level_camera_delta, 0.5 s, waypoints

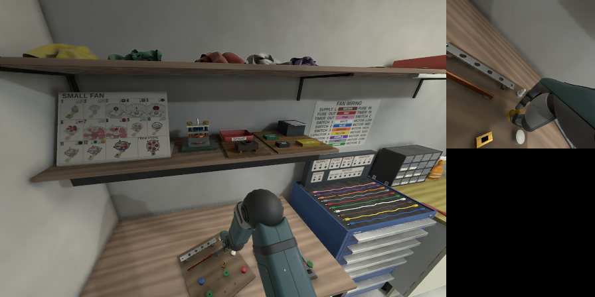R 9 812 538, 0 100 1, -28 0 96, 1, tips 16 35 124, 16 60 125, 7 43 70. Base. Camera 872, 0 39 92, 100 0 0

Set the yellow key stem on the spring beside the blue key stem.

R585472582500520500499t500506498i500494498m500500495 B500500500
